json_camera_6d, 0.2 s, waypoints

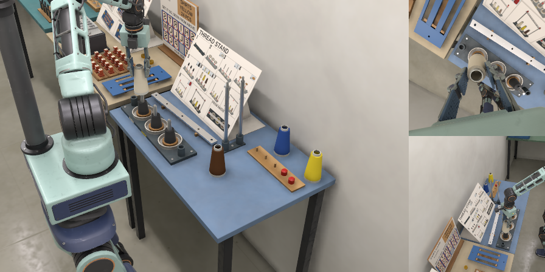R -244 -245 1835, 1 73 68, 99 8 -10, 43. Base. Camera 1151, 0 -79 -62
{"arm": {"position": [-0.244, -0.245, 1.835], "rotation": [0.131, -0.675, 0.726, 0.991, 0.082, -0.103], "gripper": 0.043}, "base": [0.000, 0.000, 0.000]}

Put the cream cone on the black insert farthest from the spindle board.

{"arm": {"position": [-0.244, -0.220, 1.855], "rotation": [0.132, -0.675, 0.726, 0.991, 0.084, -0.102], "gripper": 0.033}, "base": [0.000, 0.000, 0.000]}
